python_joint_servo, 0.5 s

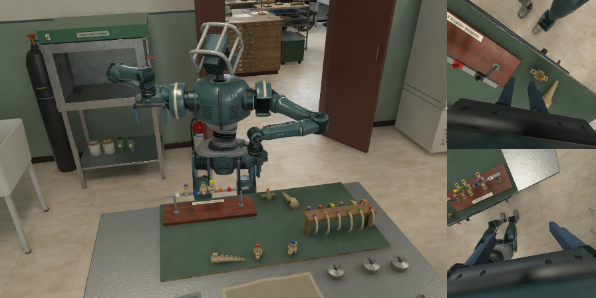R joints 0 119 32 123 -48 98 -136, 289 -300 415, 0 0 -100, 0 -100 0, 110. L joints 81 48 -90 125 82 -88 -73, 358 156 157, 0 0 -100, -51 86 0, 28. Torso joints 496. Base. Camera 1748 76 1079, -87 -4 -49, -2 100 -3
right.servo_j([0.002, 2.069, 0.564, 2.145, -0.845, 1.706, -2.368])
right.gripper.move(0.110)
left.servo_j([1.417, 0.830, -1.565, 2.174, 1.423, -1.537, -1.266])
left.gripper.move(0.028)
torso.move(0.496)
base.move(0.000, 0.000, 0.000)

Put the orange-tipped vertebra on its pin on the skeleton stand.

right.servo_j([0.002, 2.068, 0.563, 2.146, -0.847, 1.706, -2.368])
left.servo_j([1.319, 1.061, -1.693, 2.228, 1.267, -1.377, -1.709])
